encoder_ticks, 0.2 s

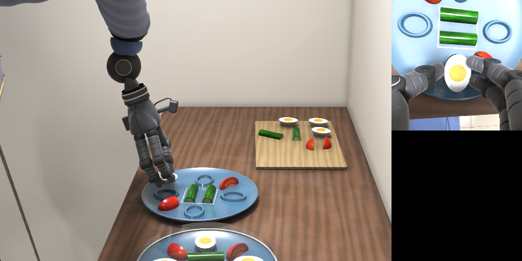R joints 110 51 -130 140 -75 -28 -74, 550 -343 914, 28 -19 -94, -36 -93 8, 32, tips 0 -29 176, 15 23 178, -15 29 178. Torso joints 735. Base. Camera 369 -1653 1529, 18 91 -36, 98 -20 -3
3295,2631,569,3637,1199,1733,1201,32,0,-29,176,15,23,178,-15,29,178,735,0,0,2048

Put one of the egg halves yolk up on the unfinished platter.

3295,2623,569,3636,1193,1740,1212,17,0,-25,175,15,22,177,-15,25,177,735,0,0,2048
